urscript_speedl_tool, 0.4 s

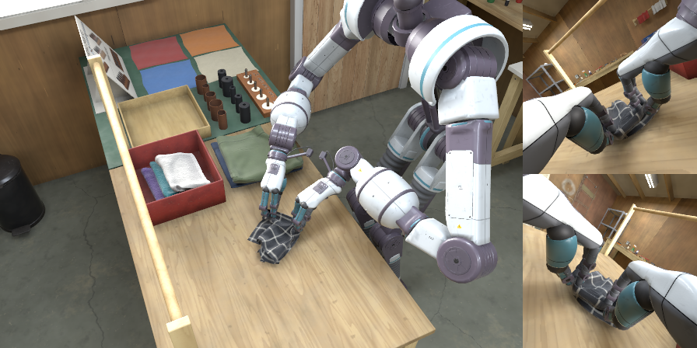R -11 1180 1008, -9 93 -37, -35 -38 -86, 2, tips 21 47 152, 29 68 156, 6 72 154. L 77 1176 955, -31 93 -20, 67 36 64, 0, tips 16 -52 151, 29 -68 155, 5 -73 154. Base. Camera 1221, -3 71 71, 100 4 0

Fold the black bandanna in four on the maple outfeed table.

speedl(in_tool([-0.001, -0.006, -0.007, 0.00, 0.00, 0.00]), a=5) # right
rq_move(176) # right
set_thumb([-0.002, -0.015, 0.000]) # right
set_index([0.000, 0.022, -0.003]) # right
set_middle([0.000, 0.016, 0.000]) # right
speedl(in_tool([-0.001, 0.003, -0.008, 0.00, 0.00, 0.00]), a=5) # left
rq_move(176) # left
set_thumb([0.006, 0.029, 0.000]) # left
set_index([-0.001, -0.017, -0.003]) # left
set_middle([0.000, -0.018, -0.001]) # left
set_base([0.000, 0.000, 0.000])
